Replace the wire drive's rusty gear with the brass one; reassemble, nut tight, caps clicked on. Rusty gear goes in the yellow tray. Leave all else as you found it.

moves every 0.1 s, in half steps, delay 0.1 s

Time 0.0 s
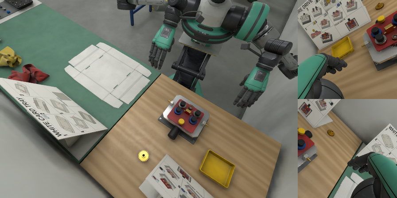C561 R523629374500600501455501411096t515488623i521606624m504606625r487607622l472604602e476607453 L609644339499600500545501589096t515512623i521394624m504394625r488393622l472396602e689644379

hold
B503501499
B509503496
R500500498 B518505491
B526508487
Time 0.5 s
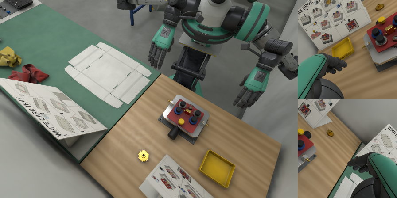C561 R523628373500600500454500411096t515488623i521606624m504606625r487607622l472604602e476607452 L608644338499600499546501589096t515512623i521394624m504394625r488393622l472396602e689644377

B533510484
B537511483
B537510483
B534510484
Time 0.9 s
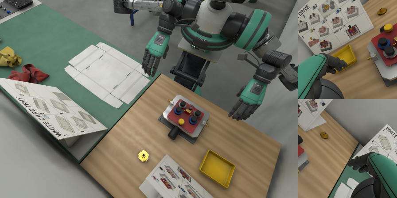C561 R516629362500600501450501413096t515488623i521606624m504606625r487607622l472604602e473607445 L599645323499600500550500587096t515512623i521394624m504394625r488393622l472396602e682644361

B529509486
B522507489
B513504494
hold
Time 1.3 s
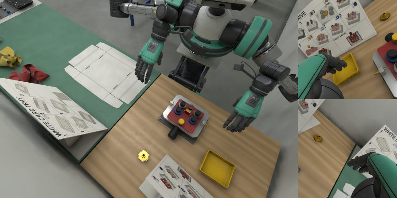C561 R509629354500600501447501415096t515488623i521606624m504606625r487607622l472604602e469607437 L592645311500600500553500585096t515512623i521394624m504394625r488393622l472396602e676644345

hold
hold
L500498502
hold
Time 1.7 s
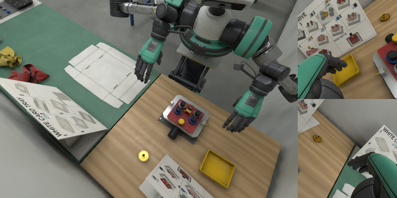C561 R510629354500600500447500415096t515488623i521606624m504606625r487607622l472604602e469607437 L592644312499600500553501585096t515512623i521394624m504394625r488393622l472396602e675644344

hold
hold
hold
hold
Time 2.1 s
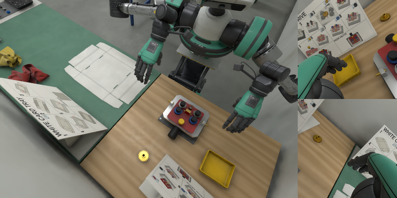C561 R509629354500600501447501415096t515488623i521606624m504606625r487607622l472604602e469607437 L592644311499600500553500585096t515512623i521394624m504394625r488393622l472396602e675644343

Lr500502500
Li501500500m501500500r500520501l501508504
Li502500500r501552487l503537506
Li502500500m502500500r502562457l507561486
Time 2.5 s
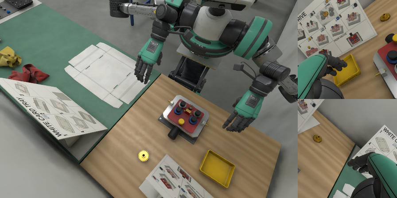C561 R509629354500600501447501415096t515488623i521606624m504606625r487607622l472604602e469607437 L592644311499600500553500585096t515512623i522395624m505394625r488406623l473401605e675644344

Lr502541447l506553460
Ll505526456
Lr501501488l501504474
Lr500500498l500500492
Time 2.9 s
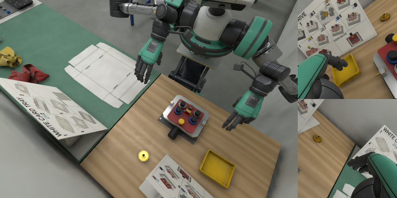C561 R509629354500600501447501415096t515488623i521606624m504606625r487607622l472604602e469607437 L592644311499600500553500585096t515512623i523394624m506394625r490459570l479462567e675644344

R498496502 Lt500498501i501506501m500503500r500500497l500500495
R490484508 L493500506500508500500t500492501i501511501m500508500
R479466515 L486500509500516500500t500489501i500514501m500512500
R463442526 L477500515500526500500t500488501i500512500m500512500
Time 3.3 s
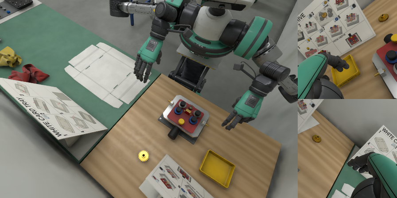C561 R508627355500600501447501415096t515488623i521606624m504606625r487607622l472604602e469607437 L591644312500600500556500583090t515507624i524404626m506399625r490460567l479461560e675644344

R450424535 L469502519500534500500t500488500i500511500m500512500
R443414541 L466502522500538500500t500488500i500511500m500512500
R445418540 L464502522500540500500t500488500i500512500m500512500
R458432531 L464502522500540502500t500488500i500510500m500512500
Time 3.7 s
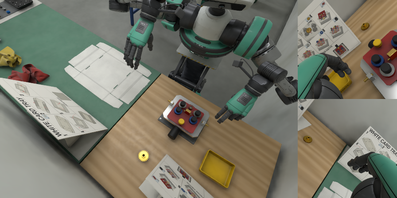C561 R498612361500600500447500415096t515488623i521606624m504606625r487607622l472604602e468604444 L585645316500600500574500568060t515492624i524418626m506415625r490460566l479461560e672646342

R470452521 L464504522500540502500t500490500i500505500m500506500
R486476509 L463502520500540500500t500497500i500503500m500505500
L463502520500540500500t500497500m500503500
R500500500 L464502522500540502500t500497499i500503499r500500499
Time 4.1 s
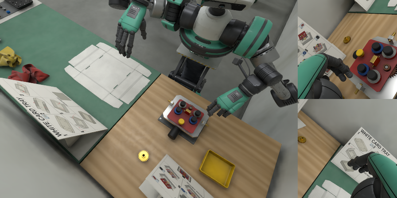C561 R493604365500600501447501415096t515488623i521606624m504606625r487607622l472604602e468602447 L577645320500600500590500544042t515482625i524426626m506424625r490460566l479461560e666649340

L464504522500540502500t501484497i499508498m500507498r500500497l500499498
L464502522500540500500t500497500i500501500m500502500r500500499l500500499
L464502522500540500500t499503501i500497501m500499501r500500501
L464502522500540500500m500497501
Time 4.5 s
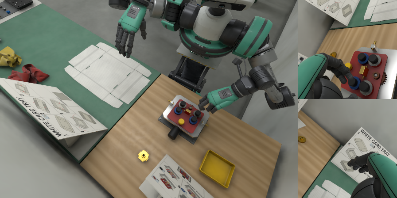C561 R493604365500600501447501415096t515488623i521606624m504606625r487607622l472604602e468602447 L570646324500600500598500517029t516474624i523430625m506429625r490460565l478461559e659651337

L464504522502540500500
L464502522500540500500t500501500
L464502522500540502500
L464502522500540502500
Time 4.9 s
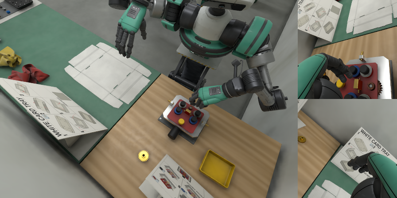C561 R493604365500600501447501415096t515488623i521606624m504606625r487607622l472604602e468602447 L563647329500600500599500489038t515479624i524427626m506427625r490460566l478461559e650652334

L464502522500540500500
L464502522500540500500
L464502522500540500500
L466504522500540500500
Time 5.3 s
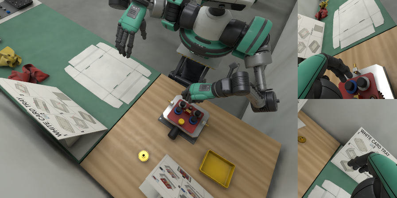C561 R493604365500600501447501415096t515488623i521606624m504606625r487607622l472604602e468602447 L555647333500600500592500461038t515479624i524427626m506427625r490460566l478461559e640653332

L469504519500536500500
L478512513500526500500
L488520509500514500500
L495518505
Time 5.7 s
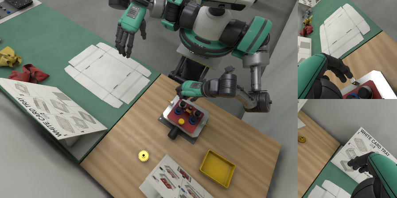C561 R493604365500600501447501415096t515488623i521606624m504606625r487607622l472604602e468602447 L550649336501600500581499442038t515479624i524427626m506427625r490460566l478461559e631652332

hold
L500500500500500502500
hold
hold
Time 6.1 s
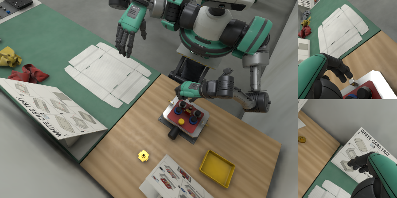C561 R493604365500600501447501415096t515488623i521606624m504606625r487607622l472604602e468602447 L549651337500600500581500441038t515479624i524427626m506427625r490460566l478461559e631653332

L500516500
L500534500
L500552500
L500554500t500497500i500503500m500503500
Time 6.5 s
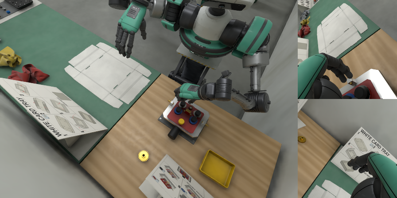C561 R493604365500600501447501415096t515488623i521606624m504606625r487607622l472604602e468602447 L549655337500600500581500441038t515479624i524427626m506427625r490460566l478461559e632655333

L500548500t500495500i500506500m500505500
L500534500t500495500m500505500
L500518500t500495500i500506500m500505500
Lt500496500i500506500m500505500
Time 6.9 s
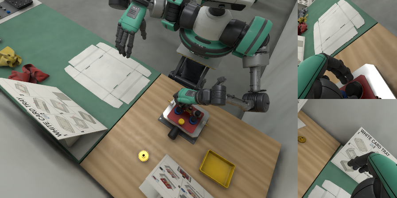C561 R493604365500600501447501415096t515488623i521606624m504606625r487607622l472604602e468602447 L549664336500600500581500441028t515475624i524432626m506432625r490460566l478461559e636659335

Lt500501500i500506500m500505500
Li500506500m500505500
Li500506500m500505500
Li500501500m500505500
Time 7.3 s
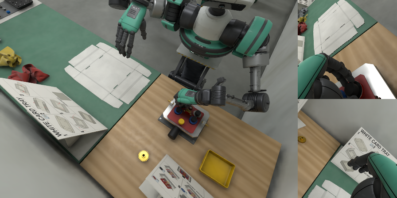C561 R493604365500600501447501415096t515488623i521606624m504606625r487607622l472604602e468602447 L549664337500600500581500441022t515475625i524438626m506438626r490460566l478461559e636659335

Lt500498500i500503499m500501500
Lt501486497i499507497m500504497r500500499l501499499
Lt502478494i498511496m500508496r500500497l501499497
L502496500t502478494i498511496m500509496
L500490500i498512496m500510496r500500497l501500497
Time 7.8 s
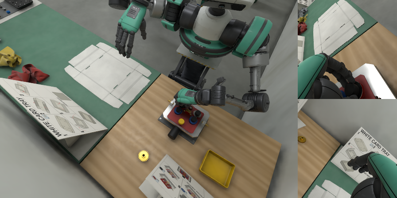C561 R493604365500600501447501415096t515488623i521606624m504606625r487607622l472604602e468602447 L549664337500600500581500441019t515473624i524440626m506439625r490460565l479461558e636659335

L500486500r500500497
L500482500t502477493i497514496m499511495l500500498
L500486502t502479493i497512496m499510495r500500497l500500498
Lt502480494l500500498
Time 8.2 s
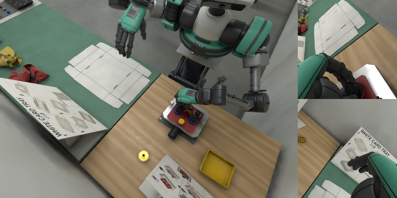C561 R493604365500600501447501415096t515488623i521606624m504606625r487607622l472604602e468602447 L549662336500600500581500441018t515473624i525441626m507439625r490460561l479460555e635659335

L500498500r500499497l500499498
Lm499509496l500499498
Lt503478493r500499498
L502496502
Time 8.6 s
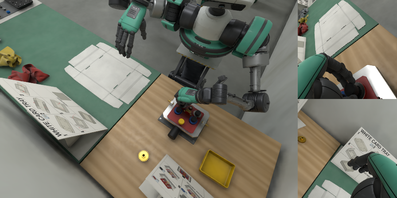C561 R493604365500600501447501415096t515488623i521606624m504606625r487607622l472604602e468602447 L549661336500600500581500441018t514473624i524441626m506440625r490459558l479460552e635658335

L500482502t503477493m500510496r500499498l500499499
L495468507i497513495
L479468535t503476492m500511495r499499499
L463480567r499498499
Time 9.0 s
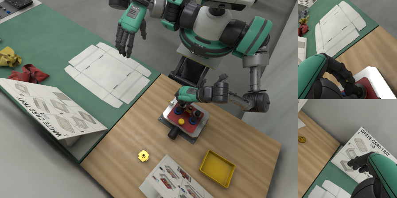C561 R493604365500600501447501415096t515488623i521606624m504606625r487607622l472604602e468602447 L549658337500600500581500441018t514473624i524441626m506440625r490458556l478459551e634657334

L452492590t504475492
L449498595i498514495
L449508595t504474491
L453522588t504473490i497515494m500512494
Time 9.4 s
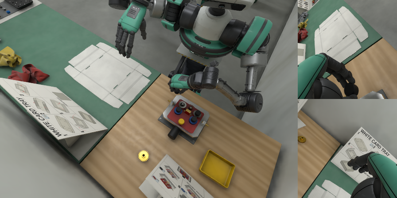C561 R493604365500600501447501415096t515488623i521606624m504606625r487607622l472604602e468602447 L540656352500600500581500441017t515473624i524441626m506440625r490457556l478458551e625657335

L464552569t504472490m500513494
L477580546m499513494
L490598522
L499602506
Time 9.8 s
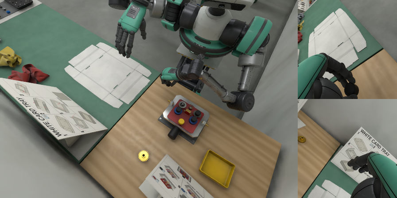C561 R493604365500600501447501415096t515488623i521606624m504606625r487607622l472604602e468602447 L532666367500600500581500441017t515473624i524441626m507440625r490457556l478458551e619662338

L502588500
L502570500t502478493i498512496m500510496
L500546502t501493499i499504499m500503499
L500530502t500501500i500499500m500499500
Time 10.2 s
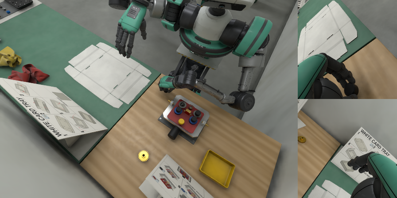C561 R493604365500600501447501415096t515488623i521606624m504606625r487607622l472604602e468602447 L532683367500600500581500441017t515473624i524441626m505440625r490457556l478458551e625669343

L500514500t500501500m500499500
Lt500501500i500498500m500498500
Lt500502500i500498500m500498500
Lt500505499i500493499m500493499r500501501l500501501
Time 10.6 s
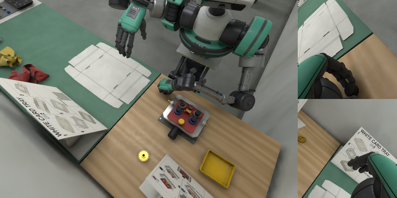C561 R493604365500600501447501415096t515488623i521606624m504606625r487607622l472604602e468602447 L532687368500600500581500441022t515475625i524439626m505438626r490457556l478458551e627670344

Lt500507499i499489499m500491499
L500492500t500503500m501492500r500502506l501502505
L500472500t500499500i500495500r500501504l501501504
L500442500i500499500r500501507l501502504
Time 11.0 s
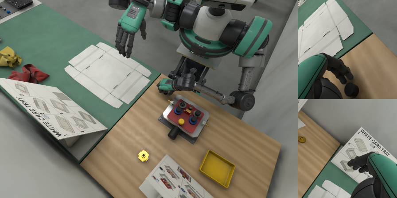C561 R493604365500600501447501415096t515488623i521606624m504606625r487607622l472604602e468602447 L532687367500600500581500441037t515481624i524429625m506429625r490458558l478460553e627670344

L500412500l500500504
L501392496r500501504
L503386487r500500502l501500502
L509398465l501500501
